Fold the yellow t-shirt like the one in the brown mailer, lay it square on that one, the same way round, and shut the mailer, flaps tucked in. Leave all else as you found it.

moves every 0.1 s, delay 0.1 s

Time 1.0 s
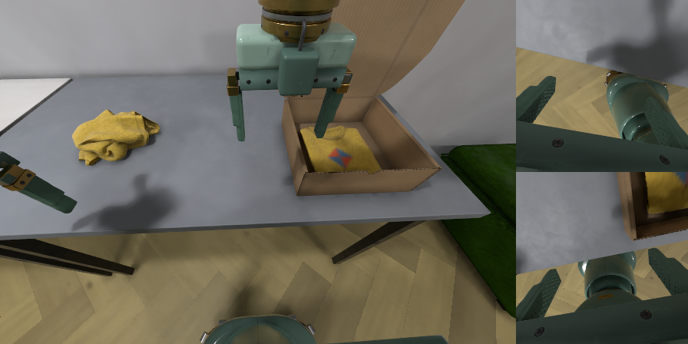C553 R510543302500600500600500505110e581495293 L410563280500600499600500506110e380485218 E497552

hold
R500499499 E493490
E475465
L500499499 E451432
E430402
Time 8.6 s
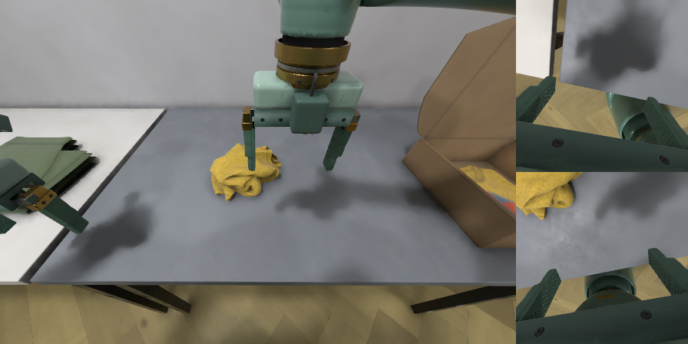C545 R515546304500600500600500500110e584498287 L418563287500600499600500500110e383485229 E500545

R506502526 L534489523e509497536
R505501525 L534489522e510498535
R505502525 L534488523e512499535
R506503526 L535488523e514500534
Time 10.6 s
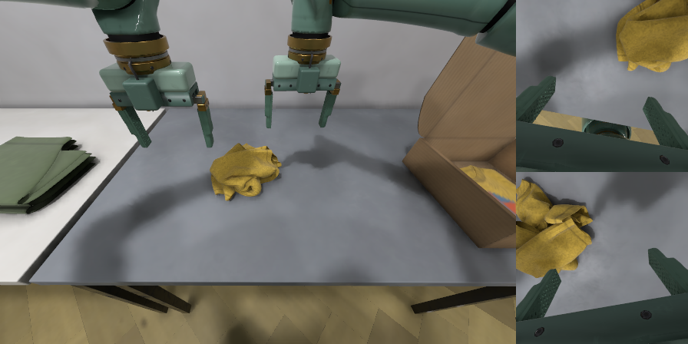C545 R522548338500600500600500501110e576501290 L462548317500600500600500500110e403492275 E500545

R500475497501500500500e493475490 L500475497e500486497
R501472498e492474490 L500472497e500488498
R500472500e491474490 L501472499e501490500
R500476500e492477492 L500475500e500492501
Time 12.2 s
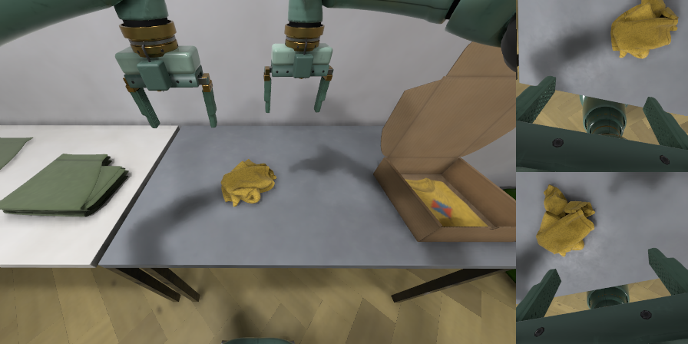C545 R522546351500600503600500501110e568500295 L462545330500600505600500500110e403509290 E500545

L500498498
hold
B503500500
B506500500
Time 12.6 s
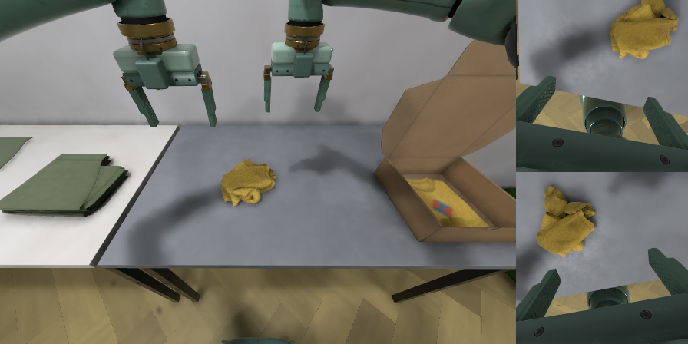C545 R522545351500600504600500501110e568500295 L462545330501600505600499500110e403509290 E500545

B509500500
B512500500
B516500500
R500499500 B518500500
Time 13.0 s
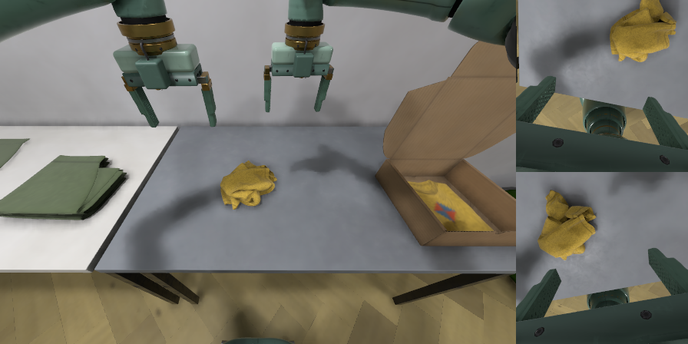C545 R522545351500600504600500501110e568500295 L462545330501600505600499500110e403509290 E500545

B520500500
B521500500
B521500500
B521500500
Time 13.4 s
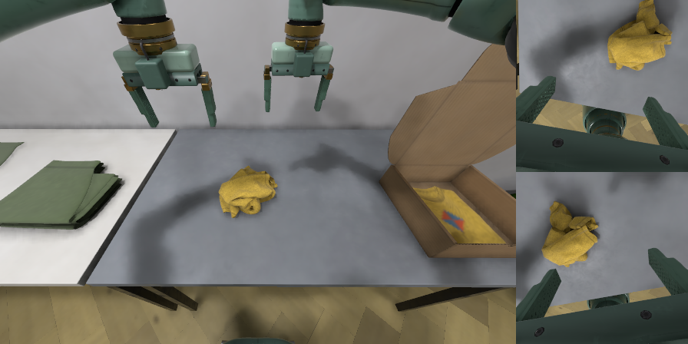C545 R522545351500600504600500501110e568500294 L462545330501600505600499500110e403509290 E500545

B520500500
B518500500
B516500500
B514500500
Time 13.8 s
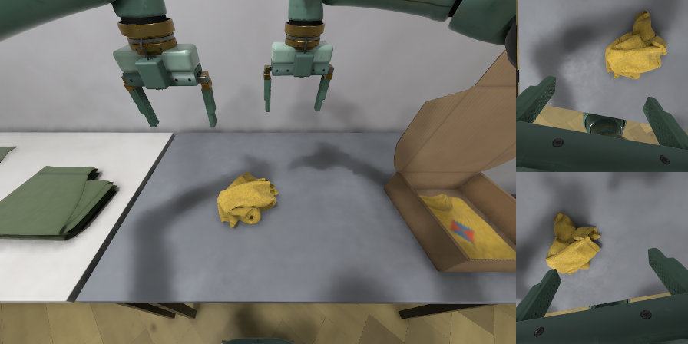C545 R522545351500600504600500501110e568500294 L462545330501600505600499500110e403509289 E500545

B511500500
B507500500
B504500500
hold
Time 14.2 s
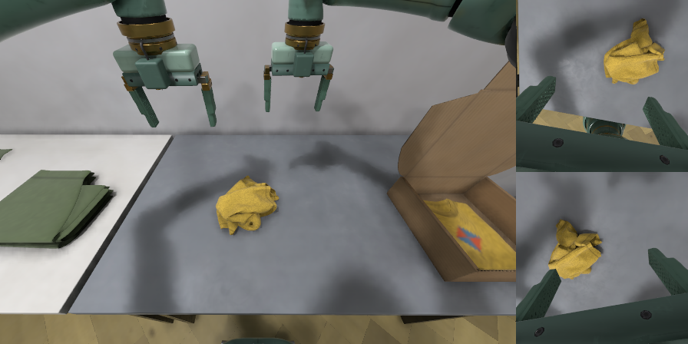C545 R522545351500600504600500501110e568500294 L462545330501600505600499500110e403509289 E500545

hold
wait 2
L498498499500499500500
L494497499501497500500
L490496499502495500500e493492492
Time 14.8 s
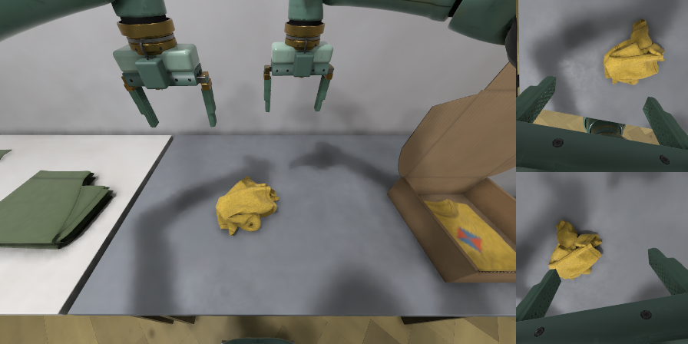C545 R522545351500600504600500501110e568500294 L461545330500600505600499502110e402509289 E500545

L487495498502493500500e490489488
L484493497502492500500e489486485
L480493497503490500500e486488483
L477492497504488499500e484486479
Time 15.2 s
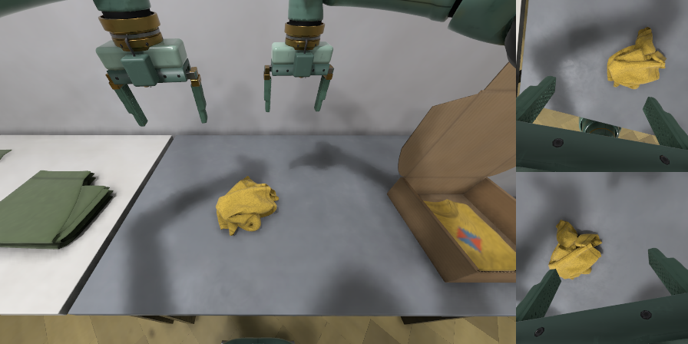C545 R522545351500600504600500501110e568500294 L455543330500600508599499512110e398504283 E500545

L474492496504486498500e482486475
L471491494504485496500e480486471
L470492493504483495500e478488467
L469492492504482493500e477490464
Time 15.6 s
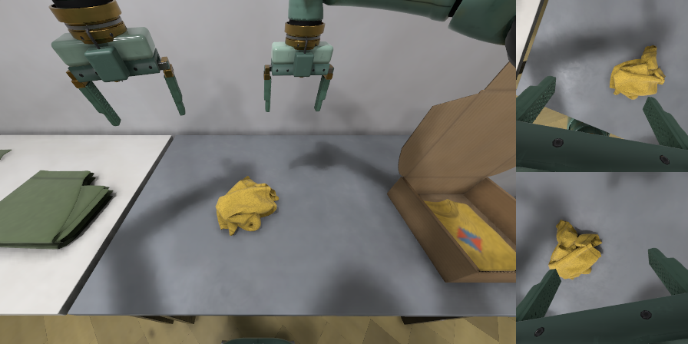C545 R522545351500600504600500501110e568500294 L444540328502599514595494532110e389498271 E500545

L468494490504481491500e476494461
L469495489505481488500e475499459
L472498488505481486500e475504458
L475500488504482483500e476510458
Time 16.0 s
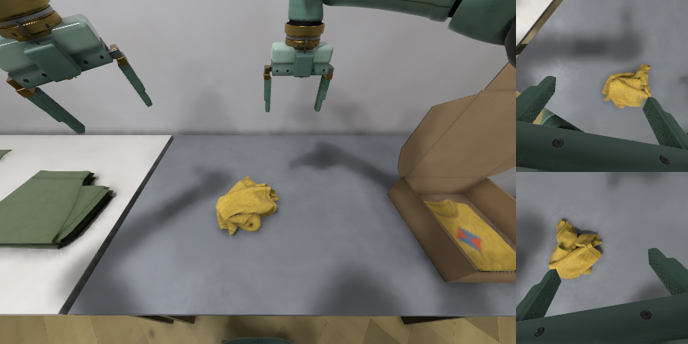C545 R522545351500600504600500501110e568500294 L431538324512597523580477556110e379498254 E500545

L480502488504483480500e476517459
L486504488504484478500e477523462
L489508488503486479500e479528466
L485518487500489482500e481536472
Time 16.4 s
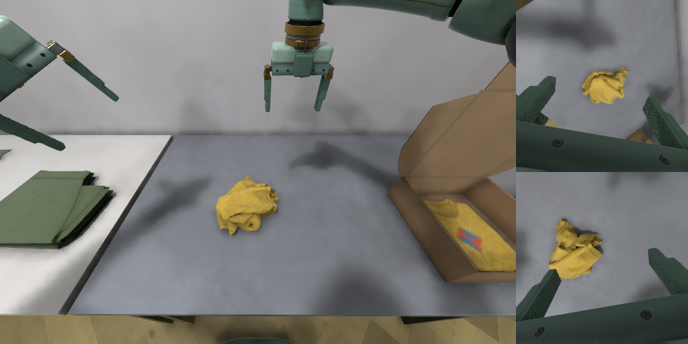C545 R522546351500600504600500501110e568500295 L424540319532588534554453570110e369508238 E500545

L484529486496494485500e484540479
L488537487494498487500e487544487
L495539488494502490500e490546495
L503539491496507494500e494548505
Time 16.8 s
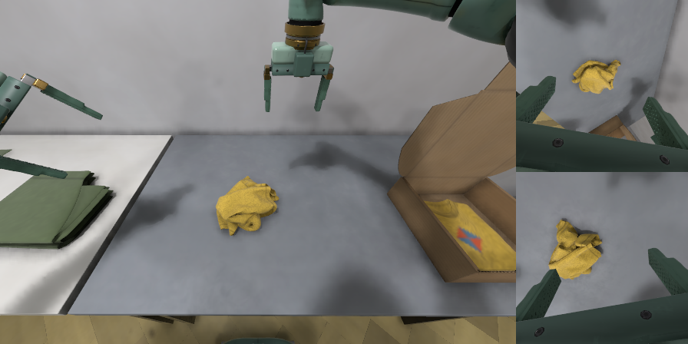C545 R522545351500600504600500501110e568500294 L419554313550581532537447577110e363527231 E500545

Re500499500 L513538493497511496500e498546513
L523538495498515498500e502544521
L533534496499519499500e506540529
L541528497501521501500e511534538
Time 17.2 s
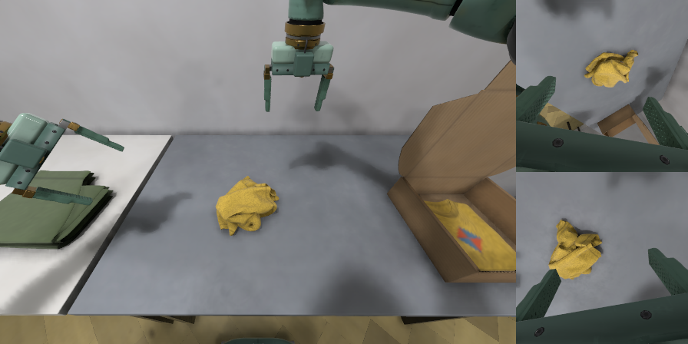C545 R522546351500600504600500501110e568500294 L426568312558579520547447571110e363546240 E500545

L545525497501523503500e513527541
L546520496502524505500e516520543
L545516495504525507500e519511545
L543514493505525509500e521503544
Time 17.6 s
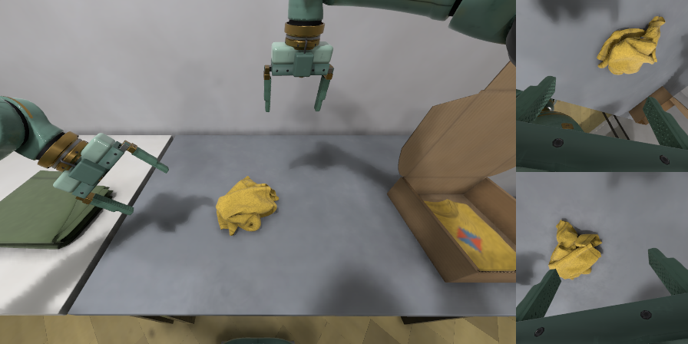C545 R522545351500600504600500501110e568500294 L447579310557582500574449545110e370554258 E500545

L539512492506524510500e522496542
L534510492506523512500e523491540
L527509493507523513500e523487537
L521508494507521513500e524483533
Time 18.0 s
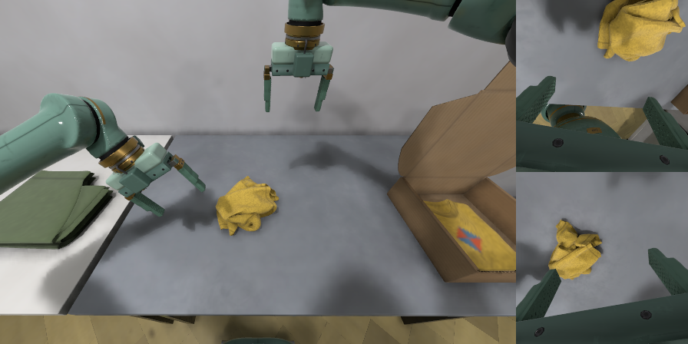C545 R522545351500600504600500501110e568500294 L461583307540591490592461511110e380551275 E500545

L516507495507519514500e521481528
L512506497508517514500e522479525
L508505498507515513500e519479520
L505504499506513512500e516480516
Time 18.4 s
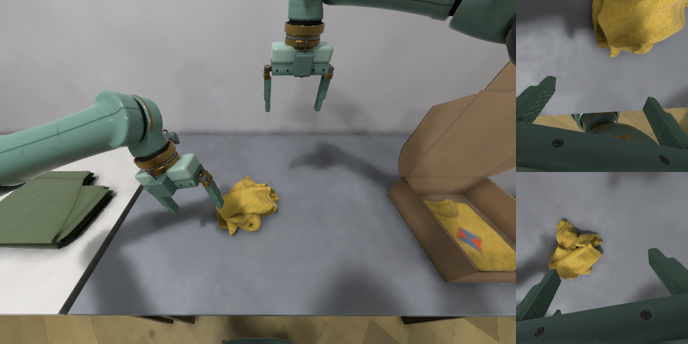C545 R522545351500600504600500501110e568500294 L466586306521597492597478486110e389543286 E500545

L502503500506511511500e515482513
L501502500505509510500
L500501500504507508500e511487508
L499500501503505506500
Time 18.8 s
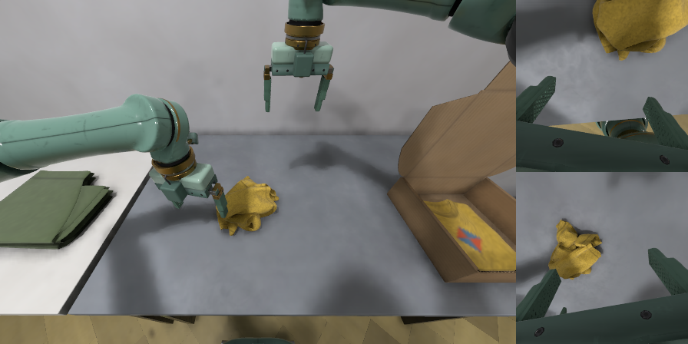C545 R522545351500600504600500501110e568500294 L467588306505600498595495471110e394536291 E500545

L499500501502504503500
hold
hold
L500499499
